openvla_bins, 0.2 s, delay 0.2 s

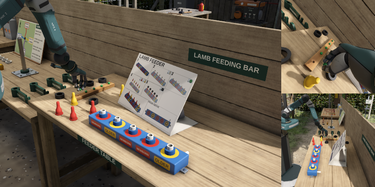R -335 -31 1563, -1 91 41, 58 -33 74, 8, tips 15 33 124, 24 56 126, 7 57 125. Base. Camera 698, 1 -91 -41

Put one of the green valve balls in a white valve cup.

151 134 99 126 145 136 12 128 128 128 128 128 128 128 128 128 128 128 128
